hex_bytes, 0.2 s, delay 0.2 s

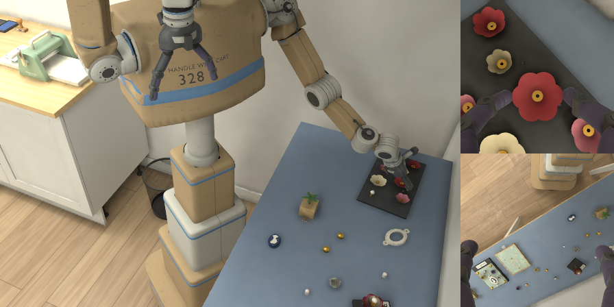R -101 540 809, 0 100 0, 85 0 52, 126, tips 0 -74 146, 0 74 147. L 599 1113 1064, 48 86 19, 36 0 -93, 55, tips 0 36 146, 0 -35 147. Base. Camera 1148, 0 68 73, 100 0 0

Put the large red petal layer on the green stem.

8008008008008008000008008008008008008007B680160077E8178B697A800800800800800800800800800
